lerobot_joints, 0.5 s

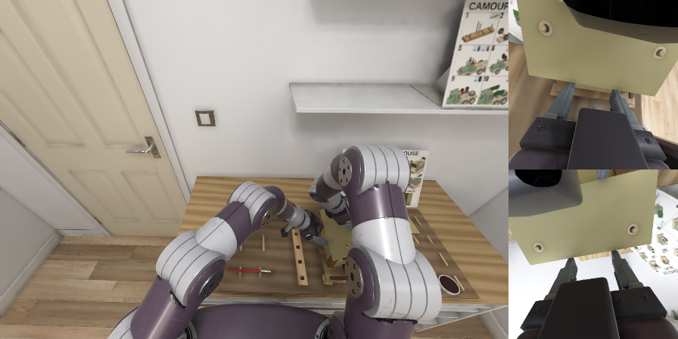R joints 2 25 25 103 -64 47 -38, 430 -346 232, 1 -66 -76, 100 0 1, 64. L joints -38 52 25 70 91 34 -132, 424 -260 141, 0 -72 -69, -100 0 0, 65. Torso joints 783. Base. Camera 26 0 864, 73 1 -69, 2 -100 0
{"right_j1.pos": 1.5, "right_j2.pos": 25.0, "right_j3.pos": 24.5, "right_j4.pos": 103.3, "right_j5.pos": -64.2, "right_j6.pos": 46.7, "right_j7.pos": -37.5, "right_grip.pos": 68, "left_j1.pos": -38.5, "left_j2.pos": 51.8, "left_j3.pos": 25.2, "left_j4.pos": 70.5, "left_j5.pos": 91.0, "left_j6.pos": 34.2, "left_j7.pos": -132.4, "left_grip.pos": 69, "t1.pos": 783.2, "forward.pos": 0.0, "left.pos": 0.0, "turn_left.pos": 0.0}

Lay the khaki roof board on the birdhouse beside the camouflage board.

{"right_j1.pos": 1.0, "right_j2.pos": 21.6, "right_j3.pos": 22.1, "right_j4.pos": 105.4, "right_j5.pos": -58.5, "right_j6.pos": 46.7, "right_j7.pos": -42.8, "right_grip.pos": 68, "left_j1.pos": -35.5, "left_j2.pos": 46.8, "left_j3.pos": 28.4, "left_j4.pos": 74.8, "left_j5.pos": 90.9, "left_j6.pos": 35.2, "left_j7.pos": -135.7, "left_grip.pos": 69, "t1.pos": 783.3, "forward.pos": 0.0, "left.pos": 0.0, "turn_left.pos": 0.0}
